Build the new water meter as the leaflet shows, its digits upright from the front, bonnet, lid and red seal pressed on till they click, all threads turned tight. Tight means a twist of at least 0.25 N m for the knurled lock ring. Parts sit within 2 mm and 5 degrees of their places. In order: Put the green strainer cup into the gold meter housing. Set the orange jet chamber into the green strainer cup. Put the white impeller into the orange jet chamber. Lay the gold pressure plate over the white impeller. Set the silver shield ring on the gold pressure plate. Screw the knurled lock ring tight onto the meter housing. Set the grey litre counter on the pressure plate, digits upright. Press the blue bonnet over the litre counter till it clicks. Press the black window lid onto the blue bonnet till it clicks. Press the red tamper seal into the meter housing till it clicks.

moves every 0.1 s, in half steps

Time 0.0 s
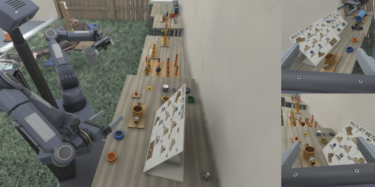C541 R470630366556507582579466449110e383584356 L443622499540507409415541465110e345610529

hold
R499496498 L499494498
R499484498e500484500 L499484498e500484500
R499470498e502468499 L500470500e501468502
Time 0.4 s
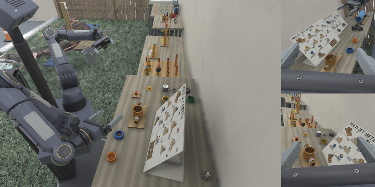C541 R469627366556507582579466449110e382583356 L443619499540507409415540465110e345608529

R500458500e500458500 L500458500e500458500
R500448500e494458502 L500448500e500454497
R500450497e496458501 L499450498e500456497
R499454498e498460501 L499454498e499458498
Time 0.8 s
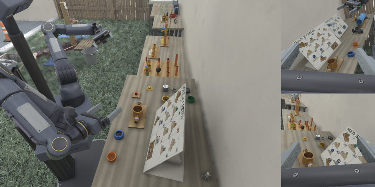C541 R470617366556507582579466449110e382574356 L443609499540507409415540465110e345599529

R500458500e500460500 L500456497e500460500
R500460500e500460500 L500460500e500460500
R500460500e500460500 L500460500e500460500
R499462498e502460499 L499462498e500460500
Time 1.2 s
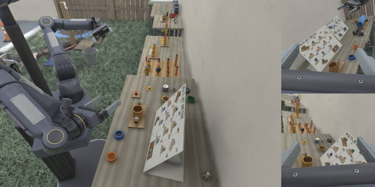C541 R470609366556507582579466449110e381565356 L443601500540507409415540465110e345590529

R499460498e502460499 L500460497e500460500
R499460498e502458499 L499458498e500460500
R500466500e506458498 L500466500e500462503
R500480500e509464496 L500480500e501472504
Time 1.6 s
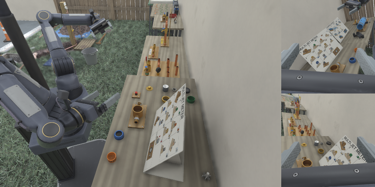C541 R470600366556507582579466449110e382556356 L443592499540507409415541465110e345581529

hold
hold
hold
hold
hold
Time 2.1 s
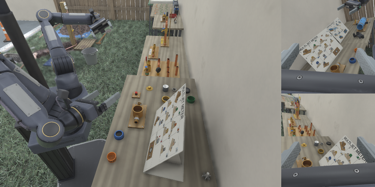C541 R470600366556507582579466449110e383554356 L443592500540507409415540465110e345580530

L499498498 B500500498
B501502492
B503505482
B505508471
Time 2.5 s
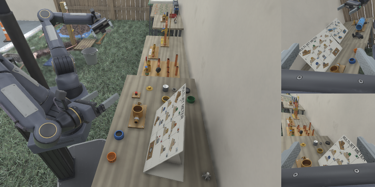C541 R468600364558507581578466447110e381554357 L445592498538507408414541468110e349580531

B507510462
B509513453
B510514446
B511516438
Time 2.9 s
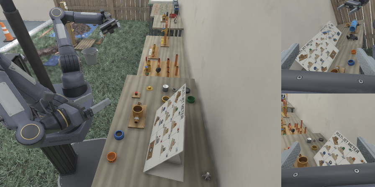C541 R463600360567507574571466439110e375554363 L456592496527507404411541478110e366580540

B512518431
B513519427
B514520422
B515520421
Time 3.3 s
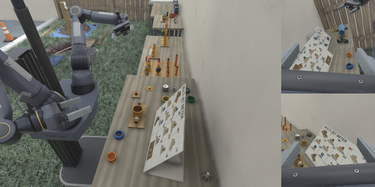C541 R452600352581507558556466425110e366554374 L473592486506507400409541497110e396580549

B515520420
B515521419
B514521421
B514520424
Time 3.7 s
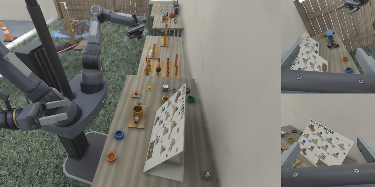C541 R436600346594507534534466412110e359554388 L493592470479507402411540521110e431580551

B513518428
B512517433
B511515441
B509514447
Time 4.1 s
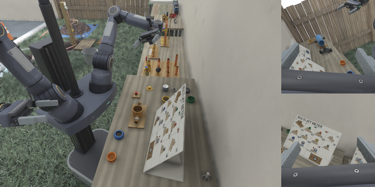C541 R426600345598507517518466408110e357554401 L504592456462507408416540537110e459580546

B507511456
B506509465
B505507475
B503504486
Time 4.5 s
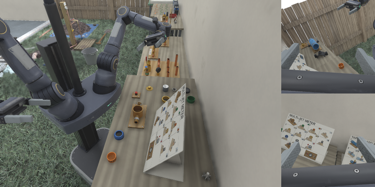C541 R417600345600507504506466406110e356554408 L508592445451507413422540547110e474580541

hold
hold
hold
hold
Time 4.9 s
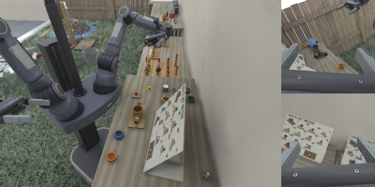C541 R416600344600507503505466406110e356554409 L508592444450507414422540548110e476580541

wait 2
L500500500500500497500
L503500500503496493500
L507500500506494488500
L510502500509492481500
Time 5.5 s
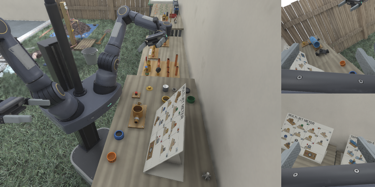C541 R416600344600507503505466406110e356554409 L509592444452511413423543548110e474578540

L516504501512490475500e474472484
L518508502514490471500e469464478
L523510501517488466500e468460471
L530510501522488462500e466458465
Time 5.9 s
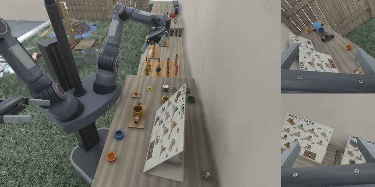C541 R416600344600507503505466406110e356554409 L514594444464529412430554547110e468571536

L536514502527490459500e469456456
L541518503529492458500e473456448
L547522504533494457500e478456442
L554528504538496456500e486456432
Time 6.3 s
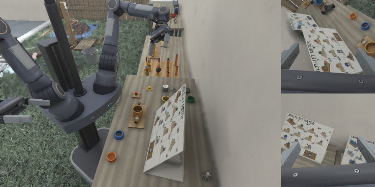C541 R416600344600507503505466406110e356554409 L523598445483557420446563556110e462562525

L559532505540500460500e497460426
L563540507542506463500e509466423
L569546510545510463500e520472420
L572554512546512468500
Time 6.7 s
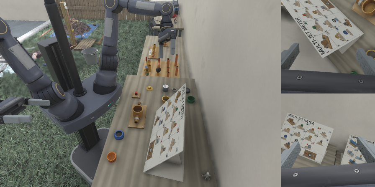C541 R416600344600507503505466406110e356554409 L535605446499579438464557574110e463554508

L574562514543516474500
L572566518542520480500e553498433
L572574522540522484500e563508443
L571582528536522489500e569518452
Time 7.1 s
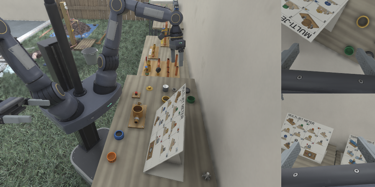C541 R416600344600507503505466406110e356554409 L553621450509595470487531594110e474553493

L565586530533524494500e572524459
L561592535528524498500e575532471
L555592537524524500500e573538483
L547590538520522501500e567540492
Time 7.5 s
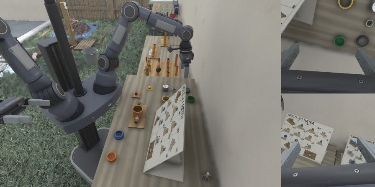C541 R416600344600507503505466406110e356554409 L566641457507599489505510599110e491560486

L539586538514520502500e563542499
L534582537511520505500e558544506
L527576535508518504500e550544511
L520568532507514503500e542540514
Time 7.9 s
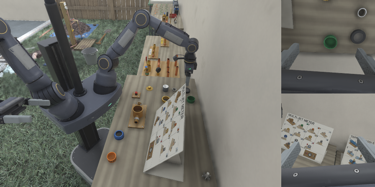C541 R416600344600507503505466406110e356554409 L574657464503600497519502598110e504570487

L515558528504512502500e533534516
L510548525502510503500e528530515
L507536520501506502500e521524512
L505526514501504502500e514518510
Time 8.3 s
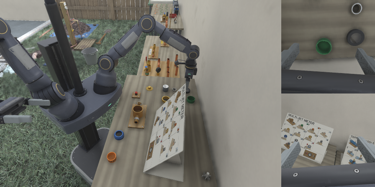C541 R416600344600507503505466406110e356554409 L577671470500600500527500596110e510577490

L501512509
L500504503
hold
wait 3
L496498501
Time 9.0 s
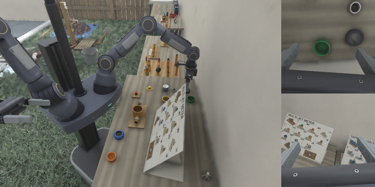C541 R416600344600507503505466406110e356554409 L578672471500600500528500596110e511578490

L494496502
hold
hold
hold
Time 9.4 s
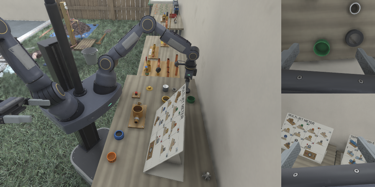C541 R416600344600507503505466406110e356554409 L578672471500600500528500596110e511578491

R524514503499496506460 L513526491500502500460
R551532503498492511460 L529554479499502498460
R568554499498490518460 L538576471500500500460
R567570497497488524460 L538580471500500500460
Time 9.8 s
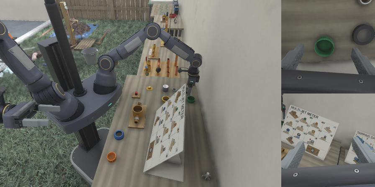C541 R427609344598518509514466407085e357553404 L584685466500600500529500596085e517586487

R561584496496484530460 L530574476500500500460
R550590494495482535460 L520554486499500498460
R543592494492480540460 L510528493499500498460
R539590497489478547460 L502506499499500498465
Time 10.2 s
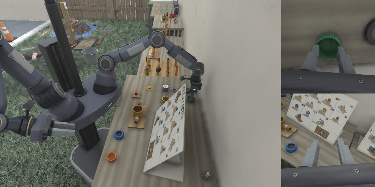C541 R438626343590540519533468411034e363552388 L588695464500600500529500596034e524596483

R536590499487476551500
R534588503485478552500
R531584510484480553500
R530578515483480552500
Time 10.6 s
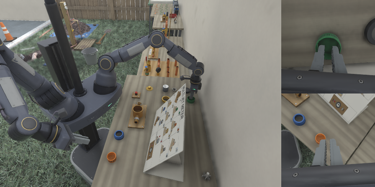C541 R447648344559576527561480424007e371553376 L588695464500600500529500596014e524596484

R531572520480482548500
R532570524478484545500
R531570527476488542500
R532574529476490539500
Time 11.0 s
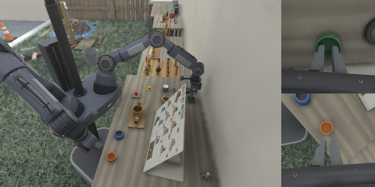C541 R454661349531593520574490433007e384555367 L588695464500600500529500596014e523596484

R530580528478490535500
R529588524480492531500
R523594518481494525500
R516590513484496519500
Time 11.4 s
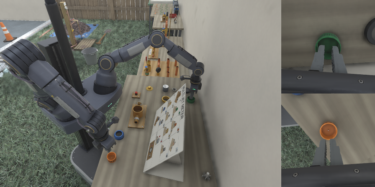C541 R461683354505600505580499439007e410560363 L588695464500600500529500596014e523596484

R509580509489498512500 L497498500
R503566505493498507500
R500536500495498503500
R497512500
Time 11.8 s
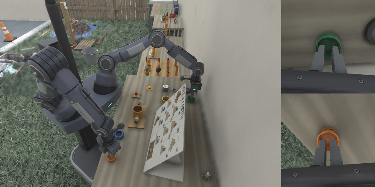C541 R462695355500600500580500441007e426567365 L588695464500600499529500596014e523596484

hold
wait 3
R497498500
hold
R496498501
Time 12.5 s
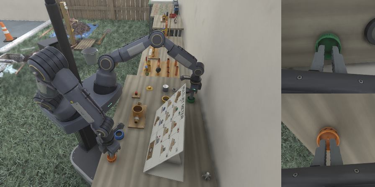C541 R462695355500600500580500441007e426567365 L588695464500600499529501596014e523596484

hold
R497498500
hold
L499502498
L500512500502500499500
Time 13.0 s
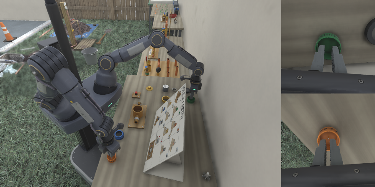C541 R462694355500600500580500441007e426567365 L588695463500600499529501596014e524596484

L500518500
L500520500
L500514500500500500517
L497508500
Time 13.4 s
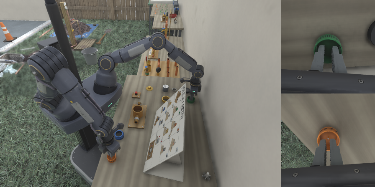C541 R462694355500600500580500441007e426567365 L589699464500600500529500596014e525599483

hold
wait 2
L498498501
hold
hold
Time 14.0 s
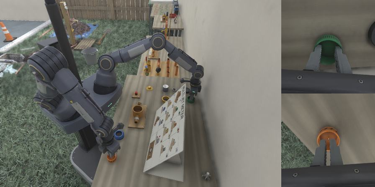C541 R462694355500600500580500441007e426567365 L589700464500600500529500596026e525599483

hold
L493464497500506500500
L485430496500512500500
L470408489500518500500
